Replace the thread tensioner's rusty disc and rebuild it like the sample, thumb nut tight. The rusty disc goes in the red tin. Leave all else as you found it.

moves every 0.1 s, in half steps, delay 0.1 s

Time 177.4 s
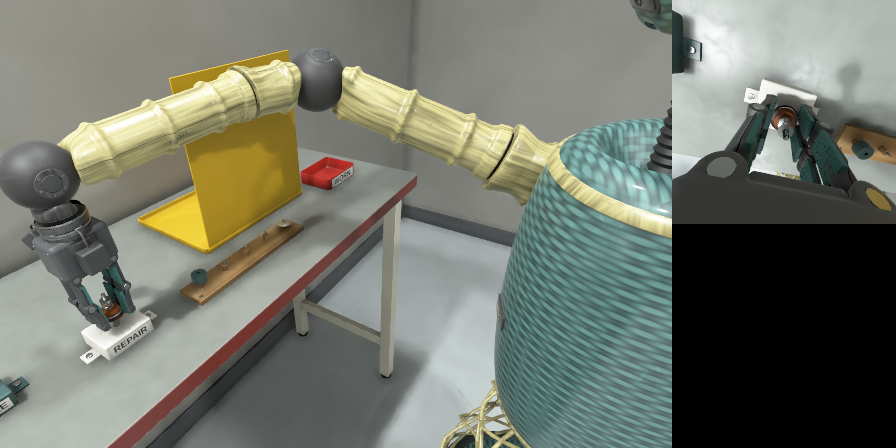C532 R405607372503600503554496584030e488543456

hold
R502496499
R502492499
R500486500497500503500
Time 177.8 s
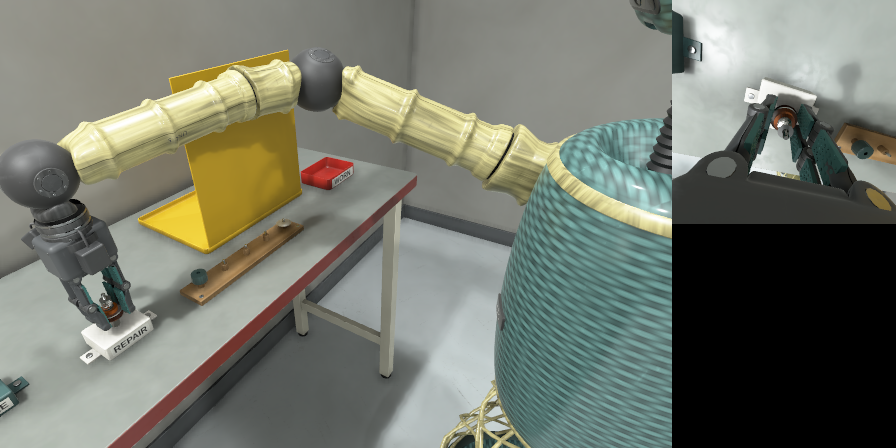C532 R405606372503600503554496584029e488543456

R500482500493500506500
hold
R502496499
R499500498
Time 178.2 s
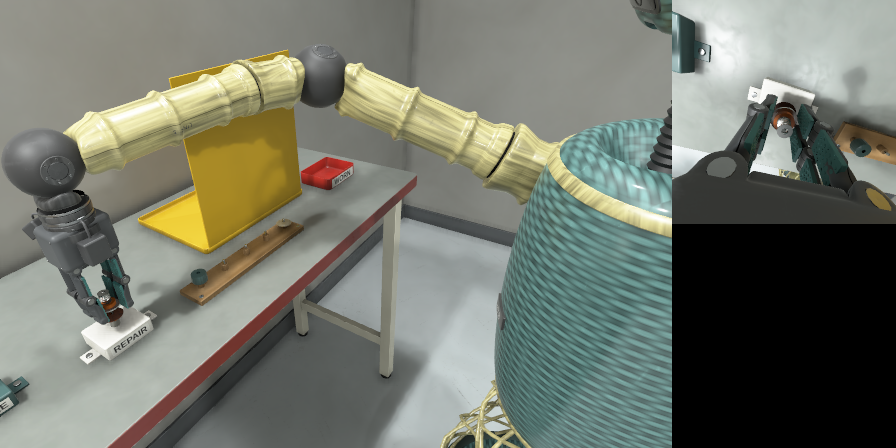C532 R406604372500600500554500584029e489542458

hold
R502496499
R500480500
R500460500
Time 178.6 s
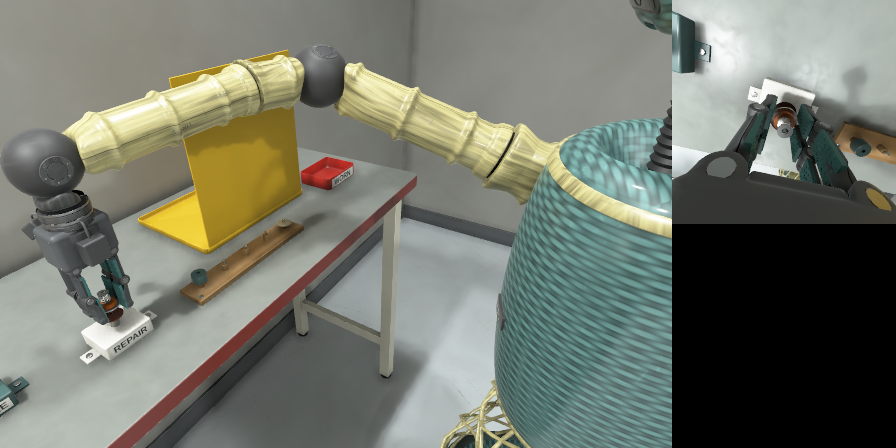C532 R406603372500600500554499584029e489542458

R502444501
R508442506
R521460523
R537484542
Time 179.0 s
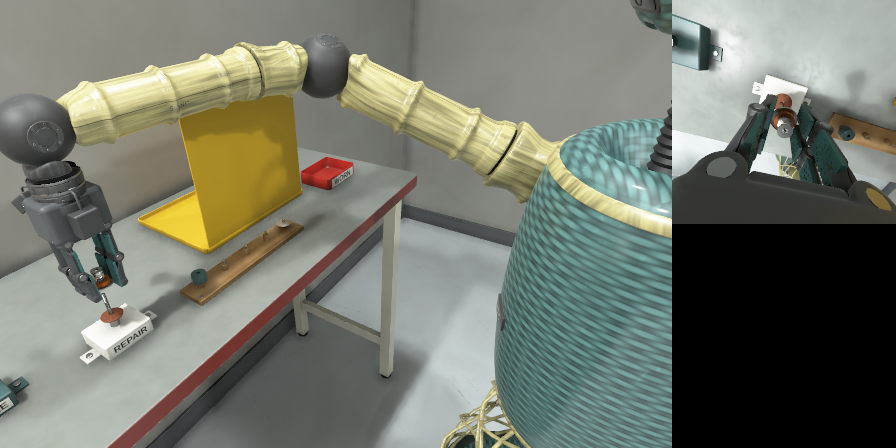C532 R407592373500600500554500584029e491537458

R553500562
R565506575
R570506580
R571506582
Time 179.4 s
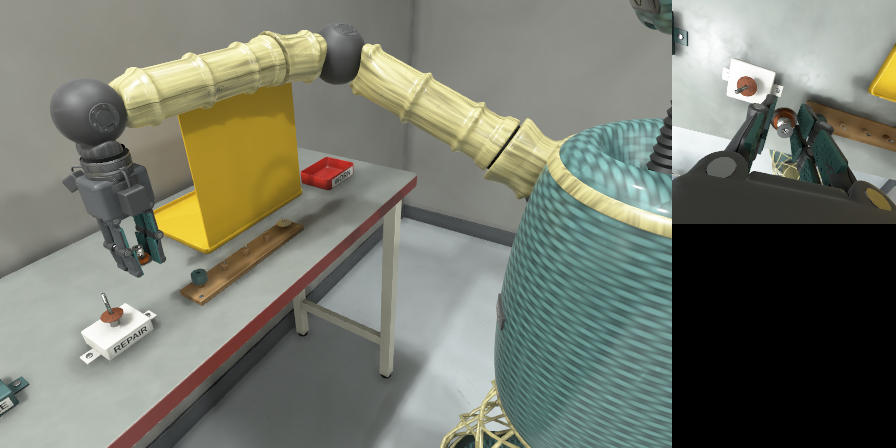C532 R419592388499600500554500584029e498534474

R570506580
R570508580
R564512571
R552520558
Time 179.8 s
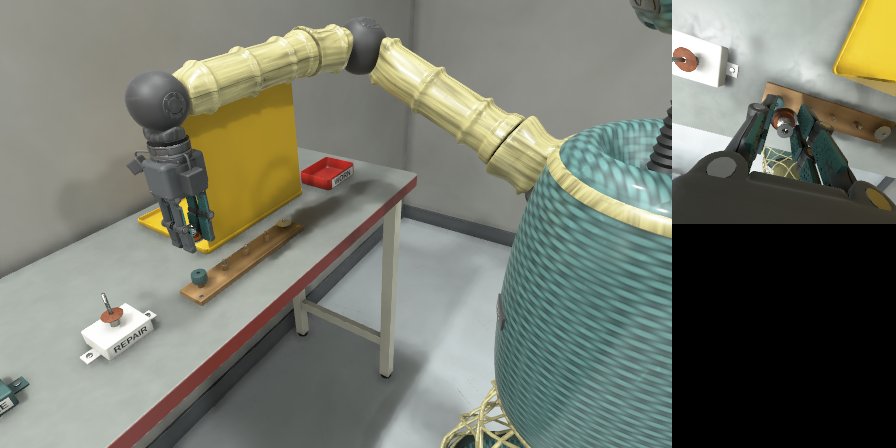C532 R432593403500600500554500584029e511534494

R531542537
R516558518
R506556507
R502542501
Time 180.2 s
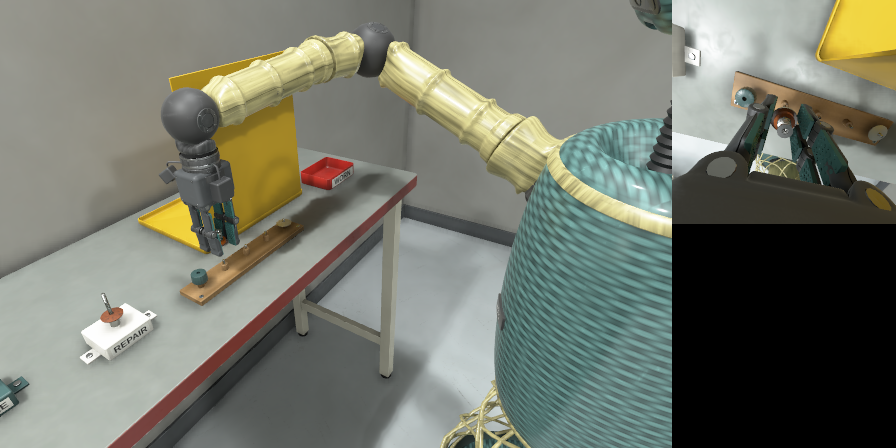C532 R440604412500600500554499584029e517538503

R502522499
hold
hold
hold
hold
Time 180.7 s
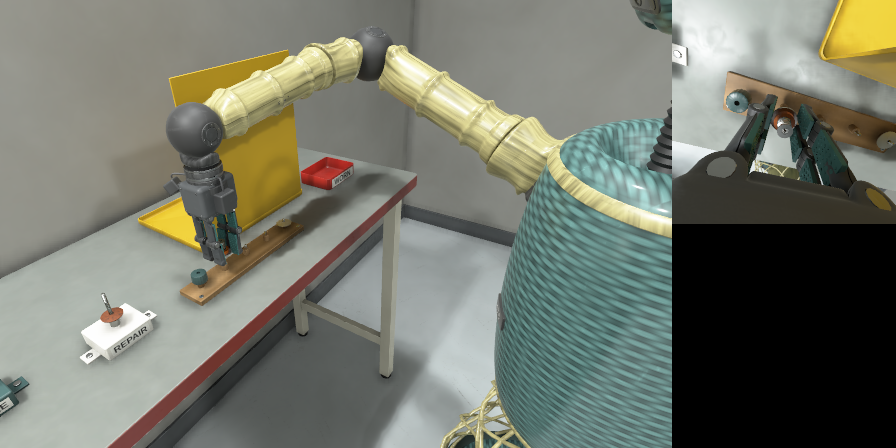C532 R441608412500600500554499584029e517540504

R500502500
R500508500
R498510501
R498510499
R499510498
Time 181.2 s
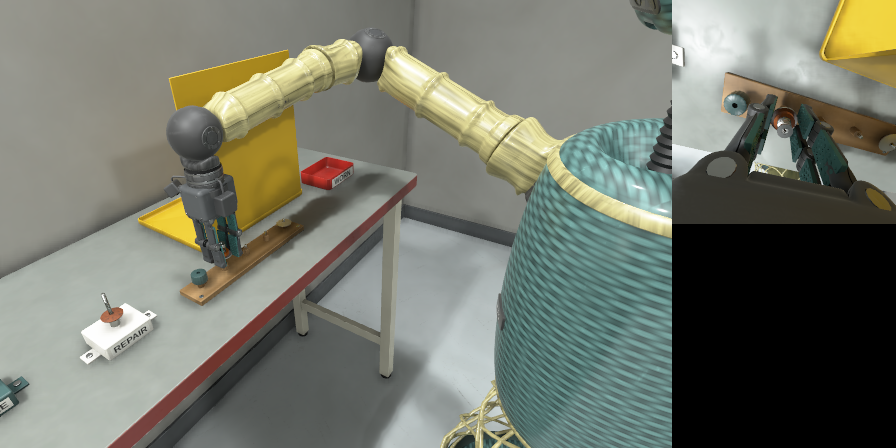C532 R440609412500600500554499584029e516540504

hold
R500502500
R500502500
R500504500
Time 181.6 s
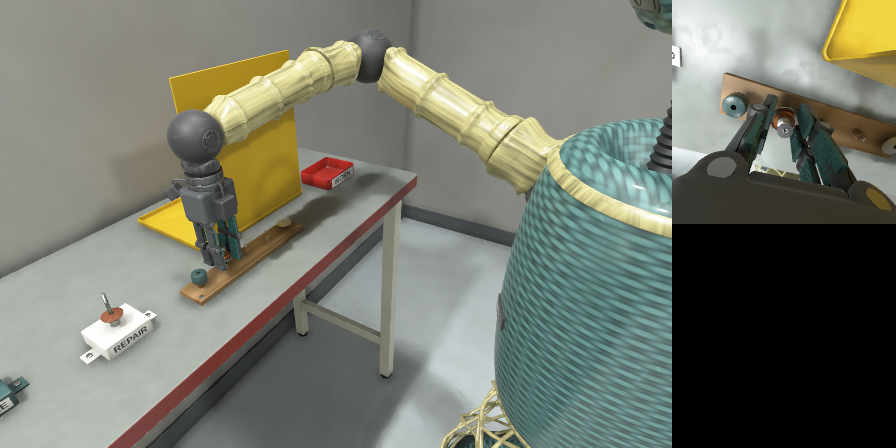C532 R440611412500600500554499584029e516541504

hold
R500502500
R502502499
R502504499
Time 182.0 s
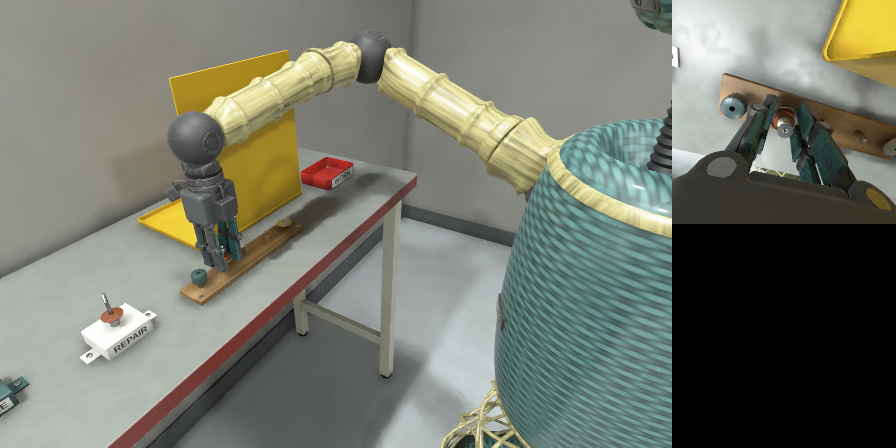C532 R440611412500600500554499584029e516541504

R499506498
R499508498
hold
R502502499
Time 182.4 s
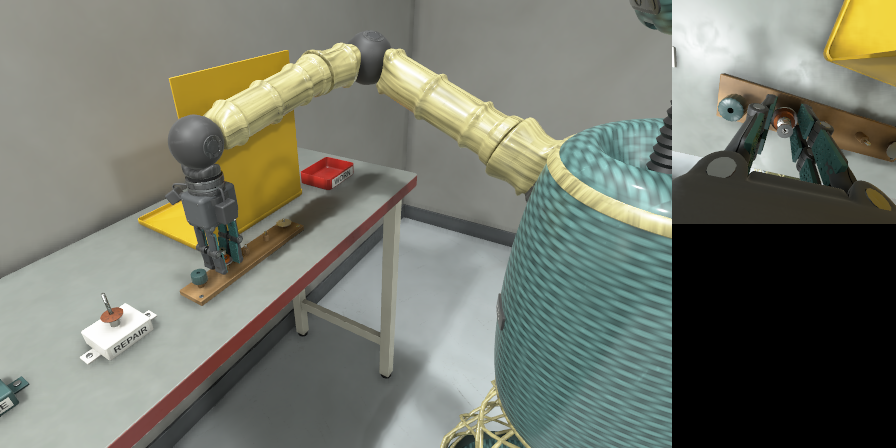C532 R440613412500600501554499584029e516542504

hold
R500502500500500500513
hold
hold
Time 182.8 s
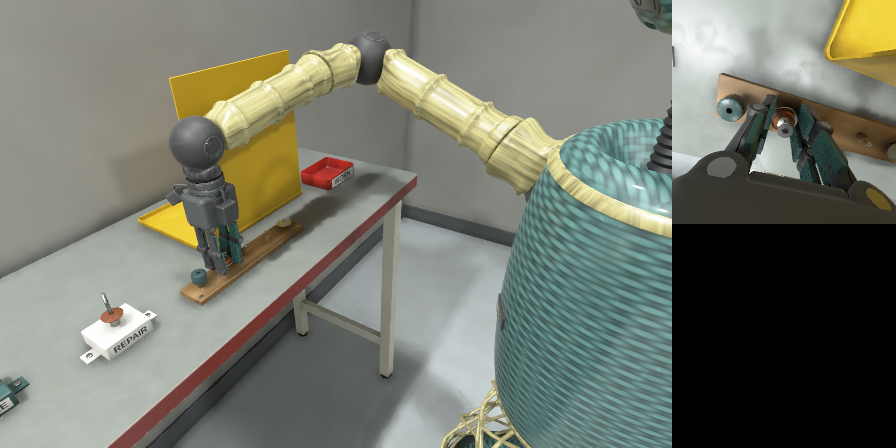C532 R440613412500600500554499584036e516542504

hold
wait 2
R500480500
R499460498
R496444493
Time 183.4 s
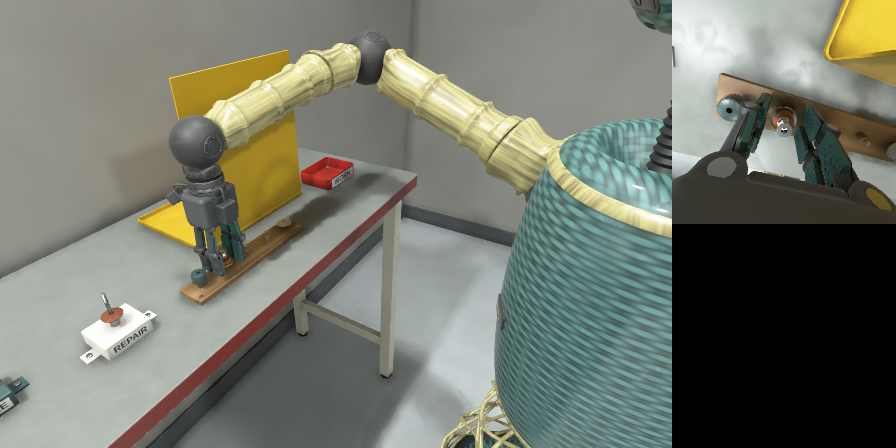C532 R440612412500600500554499584043e516542504

R487438485499500502500
R476444475498500509500
R467458464498500515500
R454472447496500524500
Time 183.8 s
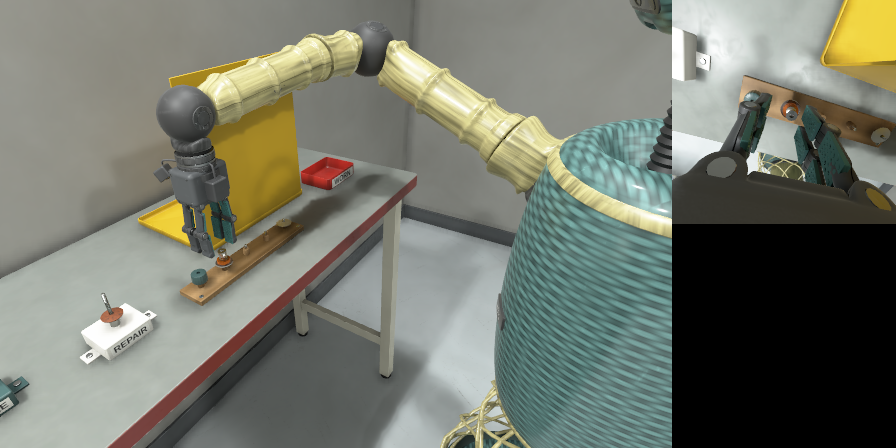C532 R437599409497600500554502584043e516536501

R444482433496500528500
R438486428495500526500
R433486425497500519500
R433490423500500500500
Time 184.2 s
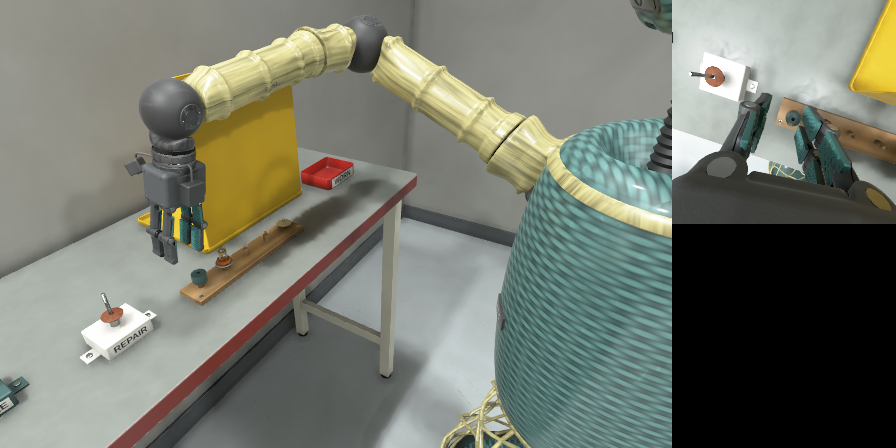C532 R426594396480598497553514584043e511533493

R435492423503500481500
R440496428504500472500
R449500436504500472500
R462514453503500481500
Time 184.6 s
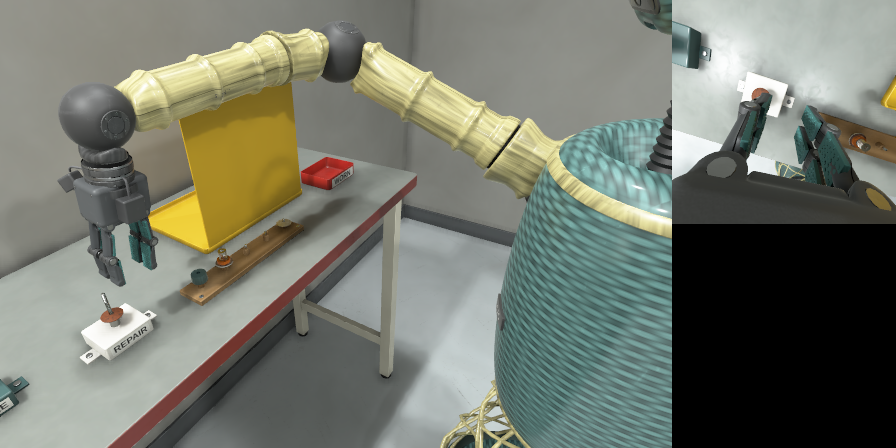C532 R413592382487599498554509584043e497534471

R474534468502500491500
R487552485
R496560495500500500500
R500554500
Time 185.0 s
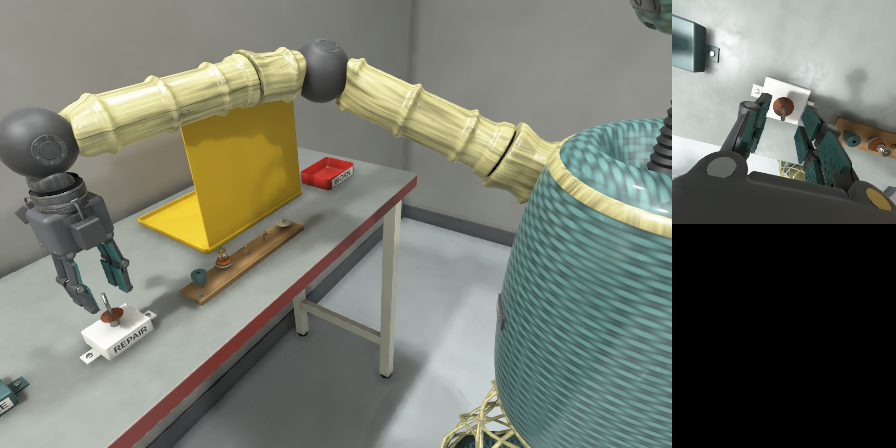C532 R405599372500600500554500584043e490540458

R500540500
R502520499
R502506499
hold
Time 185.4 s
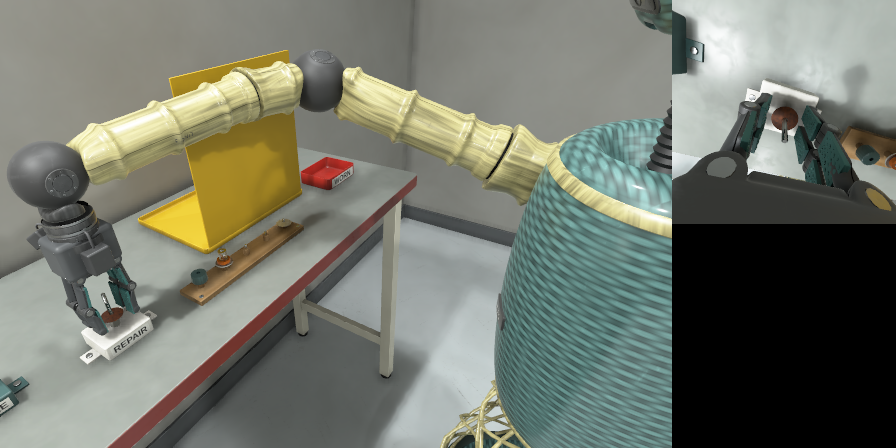C532 R405608372500600500554500584043e488544459

hold
R500500500500500500470
hold
hold
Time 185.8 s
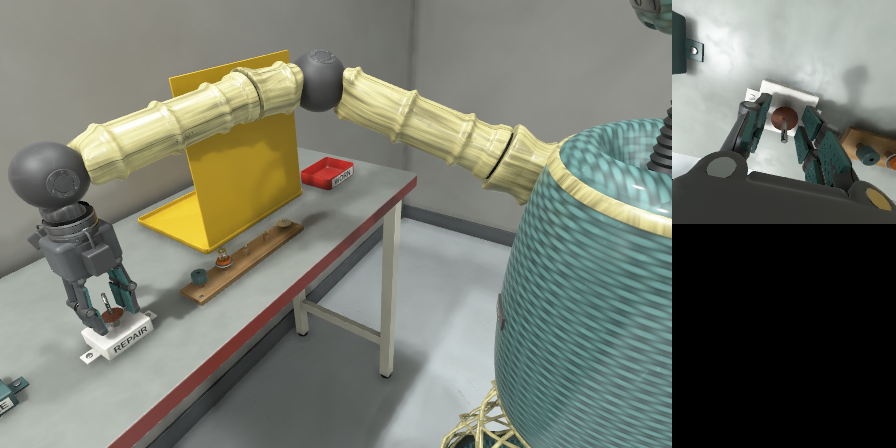C532 R405608372500600500554500584043e488544459

hold
R499496498
R499478498
R500456500
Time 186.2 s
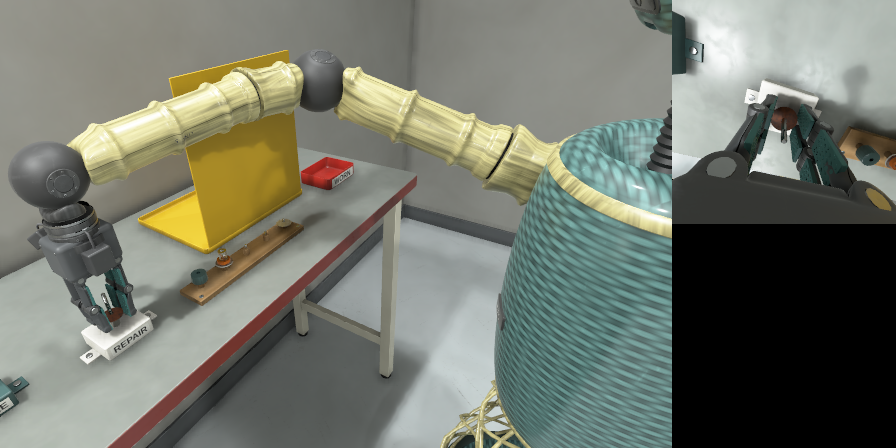C532 R405608372500600500554500584029e488544459

R500436500
R502428501
R512436511
R525456528502500501500
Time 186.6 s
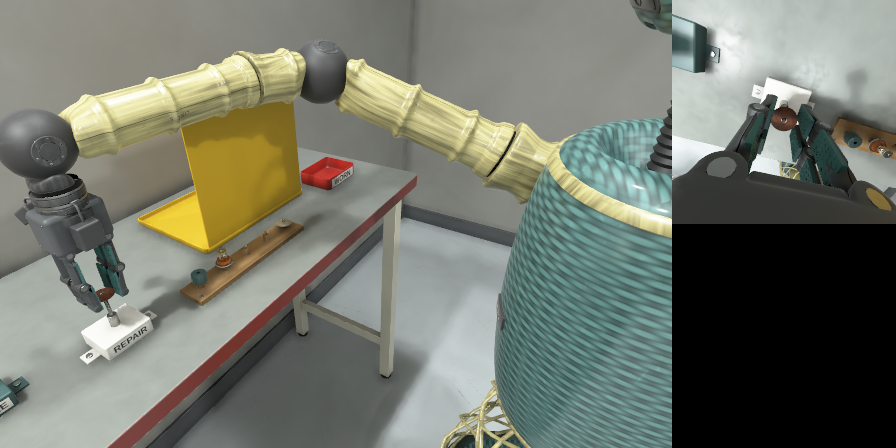C532 R405595372500600500554500584029e490539458

R541478551503500503500
R557492569504502505500
R568498580502500506500
R571498584504500505500
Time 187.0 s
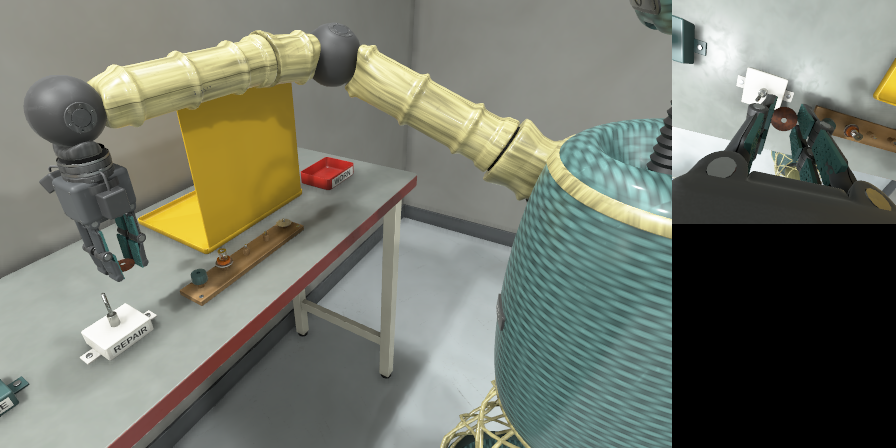C532 R414590382497600502555500584029e497533470

R573500583503500503500
R571498584503500503500
R571498584503500503500
R571498584503500503500
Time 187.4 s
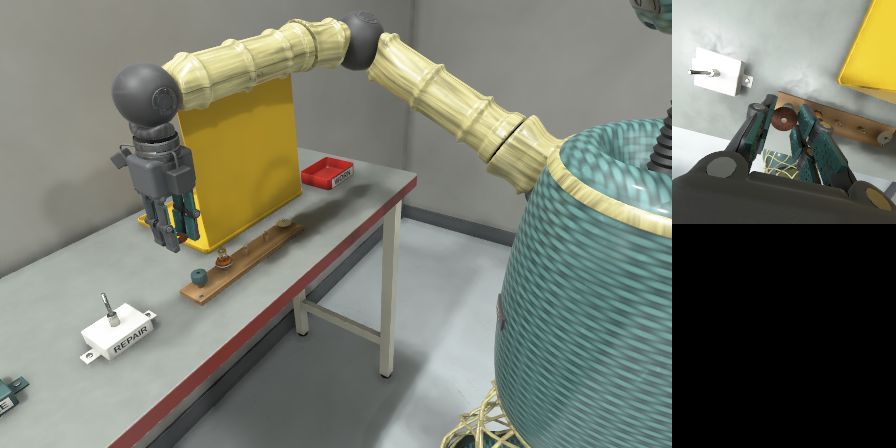C532 R430589401492600504554501584029e511530491

R571500584505500505500
R571500584505500505500
R573498583504500505500
R571498584503500503500
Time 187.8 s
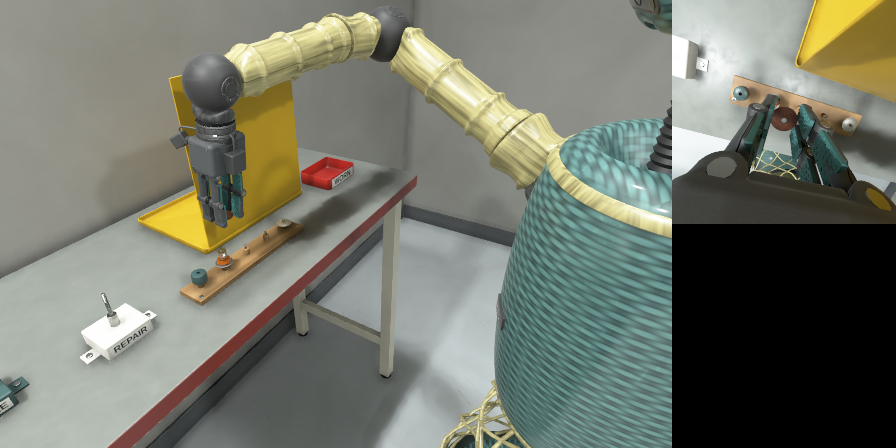C532 R446589419488599506554501584029e528530509

R571498584505500503500
R571500584505500505500e588526569
R571498584504500505500
R572500586503502503500
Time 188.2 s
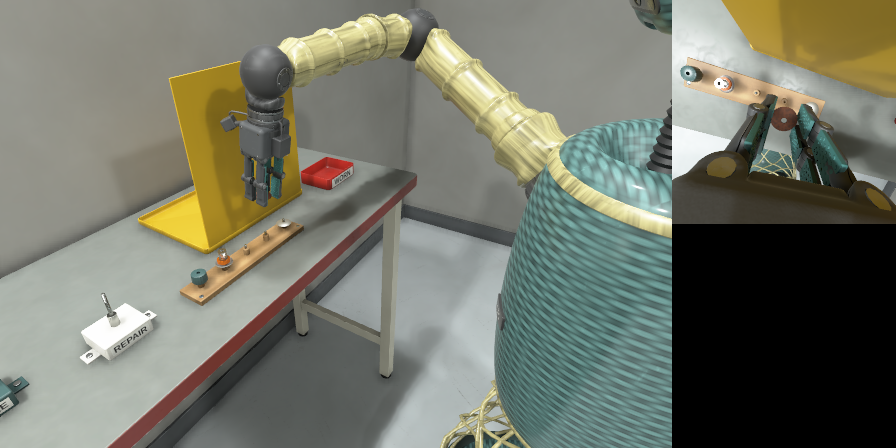C532 R461589437483598509554502584029e547534525

R570500584505502503500
R571498582505500505500
R571496584504500507500
R570500586506500507500
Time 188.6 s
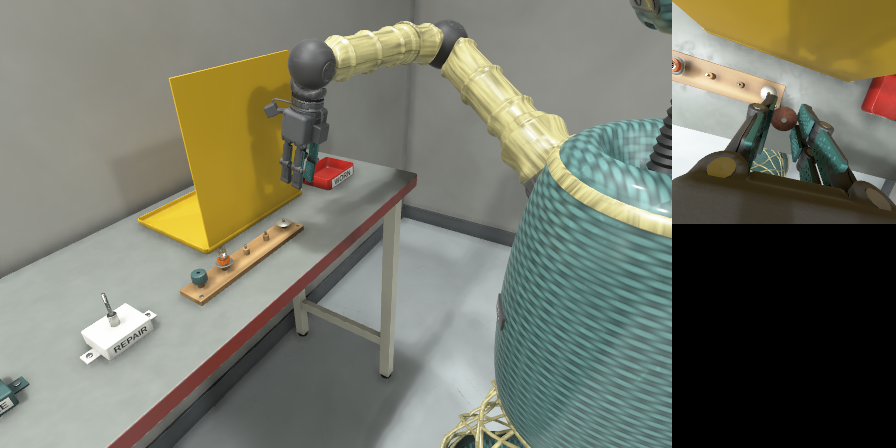C532 R477589456479597511554502584029e570542538

R561500591505500505500e601566540
R551502594505500503500e595572534
R539504601504502501500
R524506606505502496500
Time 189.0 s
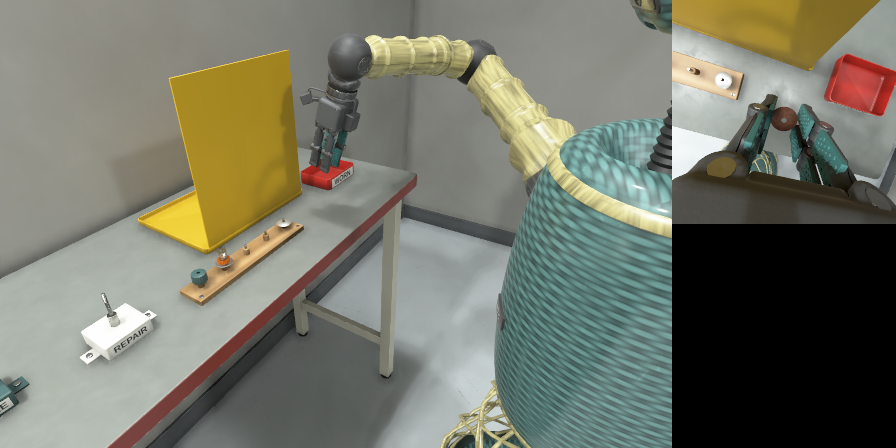C532 R489589473474596514554503584029e593557547

R506508609
R491510608503500497500
R483512609503502497500
R477514604505502495500
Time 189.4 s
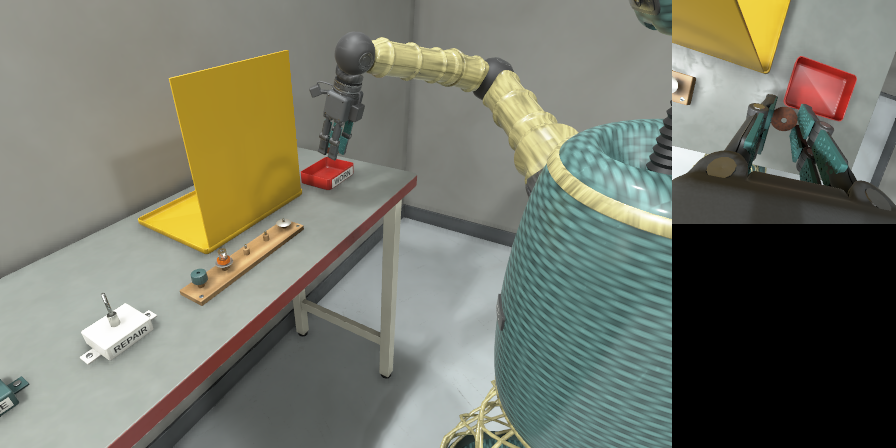C532 R493591499476596515554500584029e606568550

R479520587
R483528565
R492536538504500499500
R496536516
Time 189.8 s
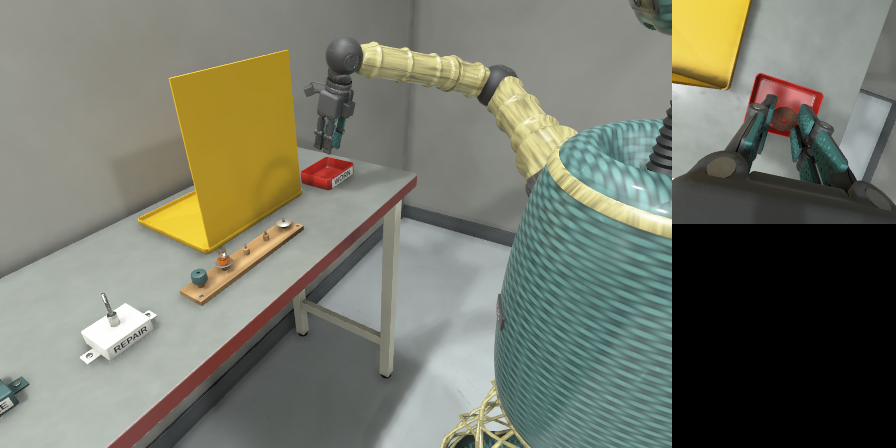C532 R489596518478596517555498584029e609572551

R497522503
hold
R499500498
hold
R501500498
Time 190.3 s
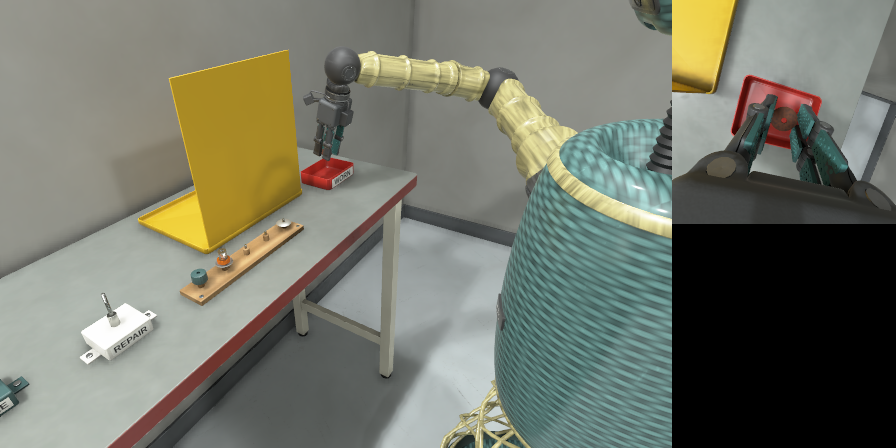C532 R489601520479596518555496584029e610574551

R505506495497500497500
R509514489495500495500
R509526487494500493500
R507538490494500493500
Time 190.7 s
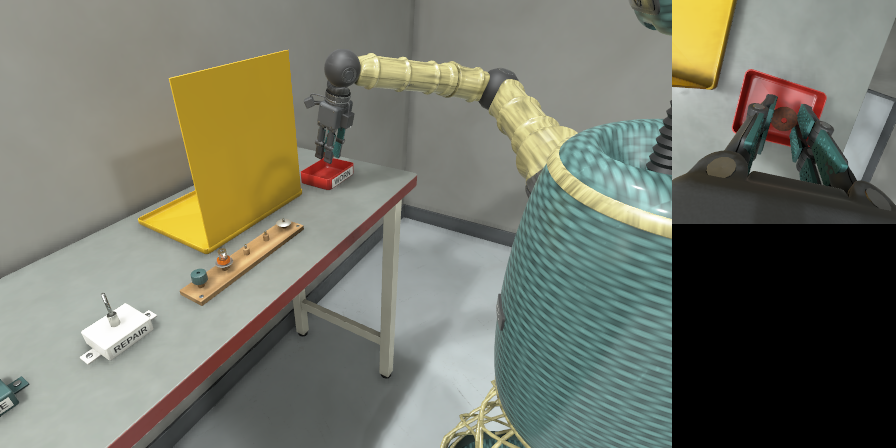C532 R490604518481597516555497584029e610574551

R503544495
R502544499
R499534498
R499522498
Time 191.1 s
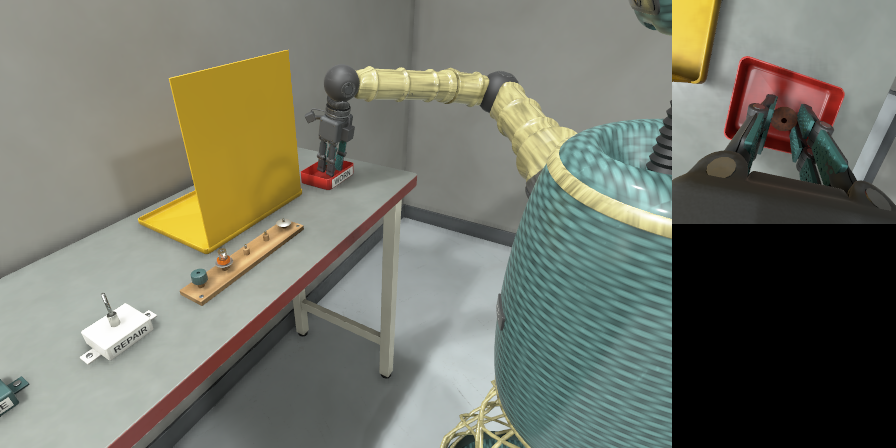C532 R491613518484598514555497584029e611576551

R499510498
R501502498500500500510
hold
hold
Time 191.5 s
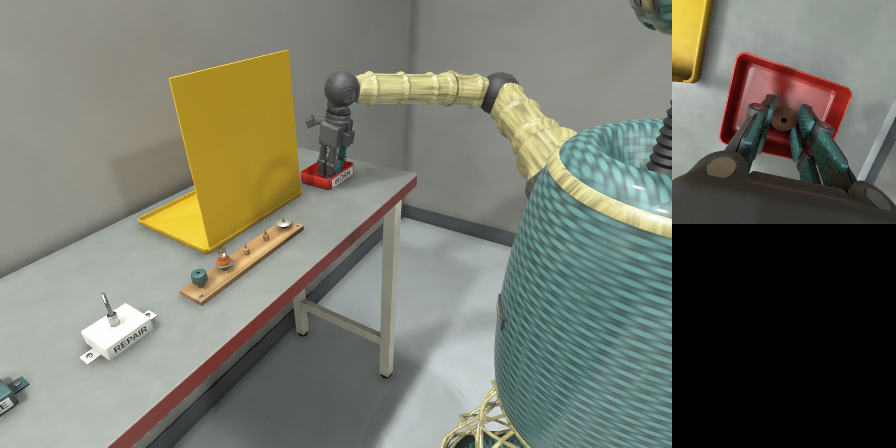C532 R491616518484598514555497584036e611577551

hold
hold
hold
R500480500
R499460498
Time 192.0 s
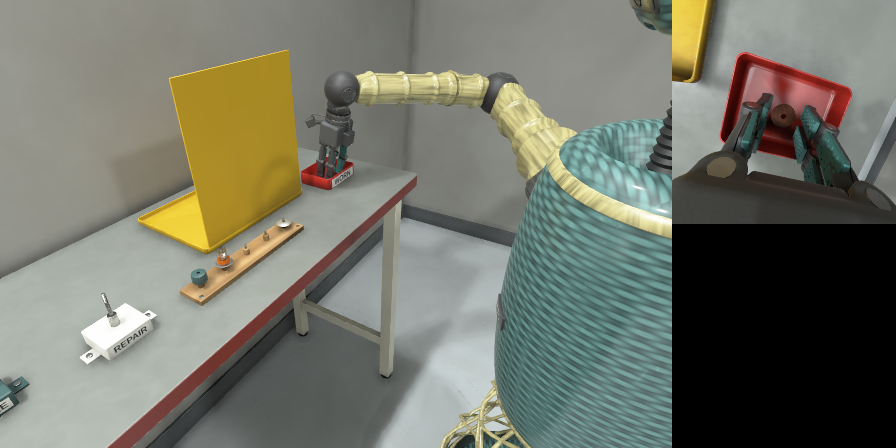C532 R491615518484598514555497584040e611577551

R500444494
R502442485500500500505
R506456463504500505500
R510478439507500510500
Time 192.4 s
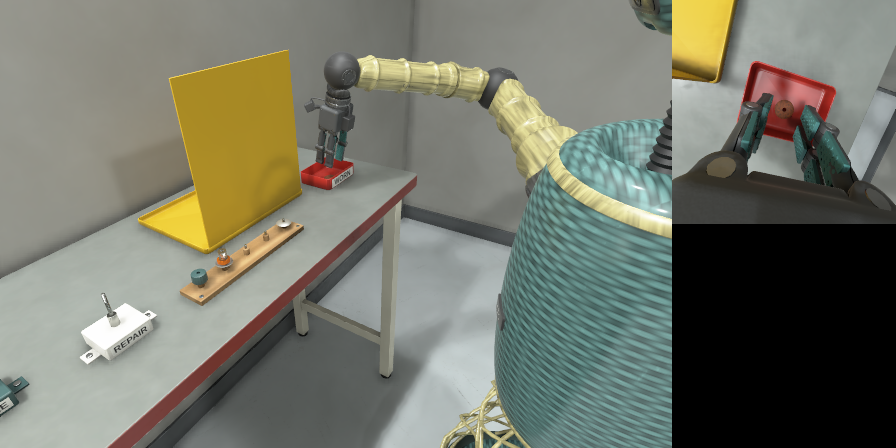C532 R491604515483598514555498584043e610574551

R501492416505500511500
R489498403502500508500e458474497
R472500400498500499500
R458502404490500488500
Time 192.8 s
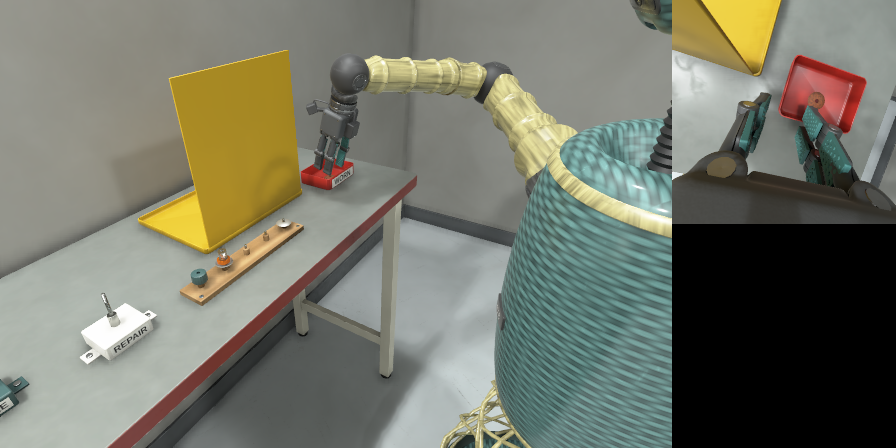C532 R490602497477596517555498584045e605570551

R451502406489500484500
R449502406489500484500
R451500406488500487500
R451500406488500487500e398458464
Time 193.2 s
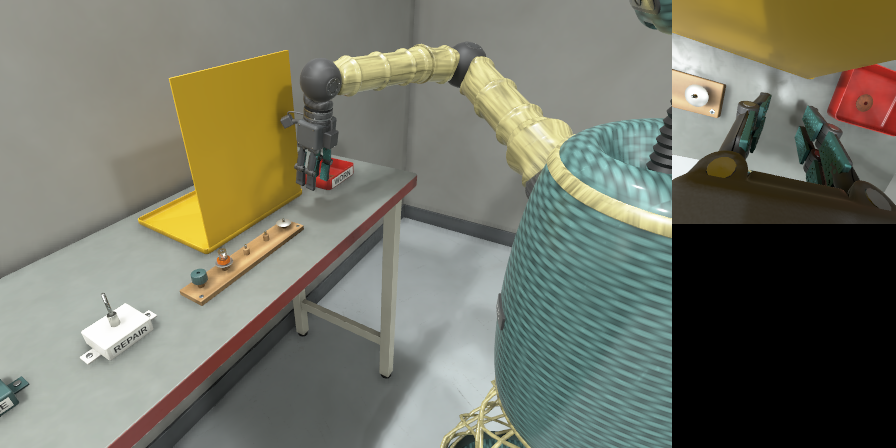C532 R480602476487599510555498584045e583556546

R451500406488500487500e400466462
R452502410488500489500
R460506426491500490500
R470514444493498491500
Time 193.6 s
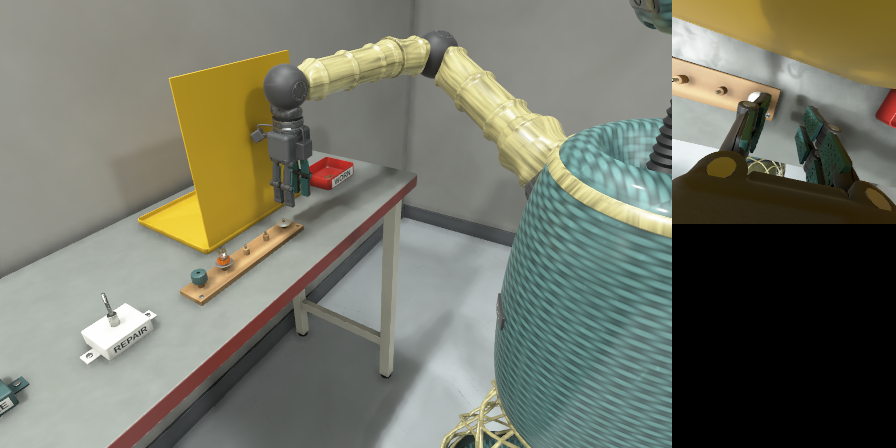C532 R469603457497600503555499583045e562547537

R480532464495500495500
R490546480
R498548492
R499538498
